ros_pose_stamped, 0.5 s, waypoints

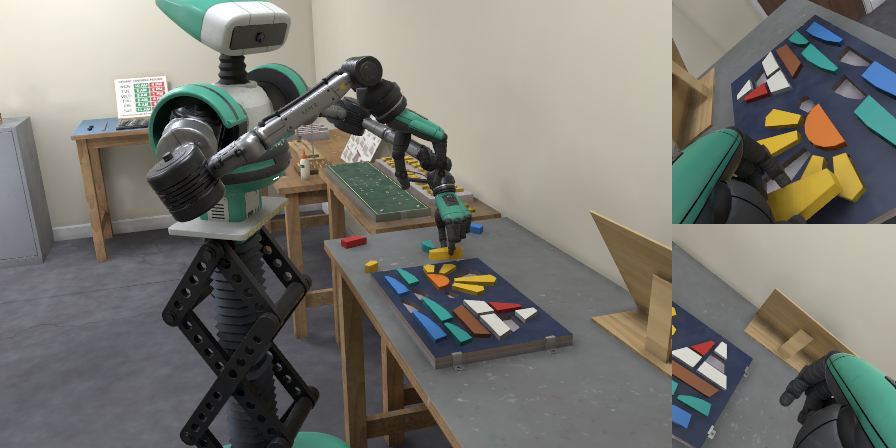R 476 -261 1219, 1 0 -100, 87 49 1, 27, tips 15 18 125, 15 76 126, 7 44 74, -10 40 66, -21 39 60. L 463 198 919, 0 -3 -100, -52 85 -2, 15, tips 15 -26 124, 16 -68 125, 7 -44 67, -10 -41 60, -21 -40 55. Base. Camera 665 -1371 1522, -28 90 -32, 96 28 -5
right_pose: {position: {x: 0.4762, y: -0.2615, z: 1.2194}, orientation: {x: 0.503, y: 0.864, z: 0.002, w: 0.004}}
right_gripper: {position: 0.0267}
right_thumb: {thumb_x: 0.0152, thumb_y: 0.0180, thumb_z: 0.1245}
right_index: {index_x: 0.0151, index_y: 0.0758, index_z: 0.1257}
right_middle: {middle_x: 0.0065, middle_y: 0.0437, middle_z: 0.0745}
right_ring: {ring_x: -0.0102, ring_y: 0.0401, ring_z: 0.0661}
right_little: {little_x: -0.0213, little_y: 0.0395, little_z: 0.0597}
left_pose: {position: {x: 0.4626, y: 0.1977, z: 0.9193}, orientation: {x: 0.272, y: -0.962, z: 0.014, w: 0.005}}
left_gripper: {position: 0.0153}
left_thumb: {thumb_x: 0.0149, thumb_y: -0.0257, thumb_z: 0.1244}
left_index: {index_x: 0.0155, index_y: -0.0681, index_z: 0.1254}
left_middle: {middle_x: 0.0067, middle_y: -0.0439, middle_z: 0.0673}
left_ring: {ring_x: -0.0098, ring_y: -0.0406, ring_z: 0.0603}
left_little: {little_x: -0.0215, little_y: -0.0403, little_z: 0.0546}
base: {forward: 0.0000, left: 0.0000, turn_left: 0.000}

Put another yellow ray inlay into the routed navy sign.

right_pose: {position: {x: 0.4760, y: -0.2616, z: 1.2197}, orientation: {x: 0.505, y: 0.863, z: 0.001, w: 0.003}}
right_gripper: {position: 0.0271}
right_thumb: {thumb_x: 0.0151, thumb_y: 0.0175, thumb_z: 0.1246}
right_middle: {middle_x: 0.0066, middle_y: 0.0437, middle_z: 0.0741}
right_ring: {ring_x: -0.0103, ring_y: 0.0410, ring_z: 0.0649}
right_little: {little_x: -0.0210, little_y: 0.0395, little_z: 0.0599}
left_pose: {position: {x: 0.5109, y: 0.1576, z: 0.9007}, orientation: {x: 0.388, y: -0.922, z: 0.014, w: -0.006}}
left_gripper: {position: 0.0011}
left_thumb: {thumb_x: 0.0153, thumb_y: -0.0313, thumb_z: 0.1228}
left_index: {index_x: 0.0161, index_y: -0.0627, index_z: 0.1242}
left_middle: {middle_x: 0.0066, middle_y: -0.0439, middle_z: 0.0672}
left_ring: {ring_x: -0.0100, ring_y: -0.0400, ring_z: 0.0606}
left_little: {little_x: -0.0212, little_y: -0.0403, little_z: 0.0546}
base: {forward: 0.0002, left: -0.0009, turn_left: -0.001}
